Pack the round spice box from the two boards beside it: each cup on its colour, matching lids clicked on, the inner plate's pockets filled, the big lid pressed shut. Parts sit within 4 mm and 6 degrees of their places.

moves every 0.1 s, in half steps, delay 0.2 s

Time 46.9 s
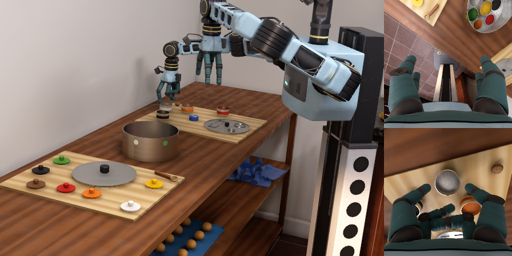C518 R482674882499600500563500578061t519461631i519539632m481481583r481506618e553604855 L516609725500600500478500598112t519566631i519434631m481434631r481566631e556567660

R507530495
R505530495
R504520497
hold
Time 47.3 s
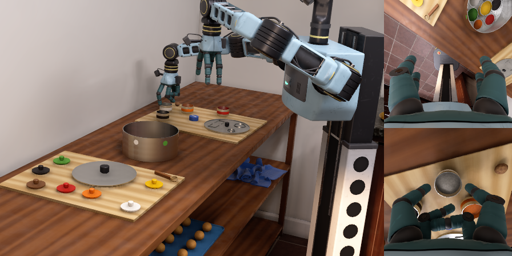C518 R483677882500600500563500578061t519461631i519539632m481481583r481506618e553605854 L516609725500600500479500598112t519566631i519434631m481434631r481566631e556567660

hold
hold
R504498499
hold
Rt500507500i500492500
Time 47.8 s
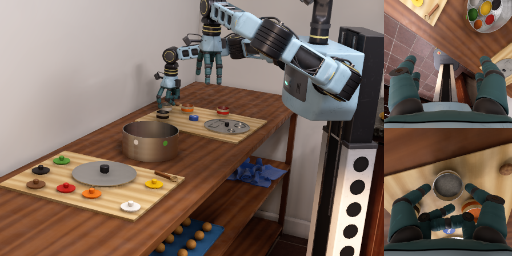C518 R483680882500600500563500578061t519461631i519539632m481481583r481506618e552606854 L516609725500600500479500598112t519566631i519434631m481434631r481566631e556567660

hold
hold
Rt500504500i500496499
Rt500506499i500494498
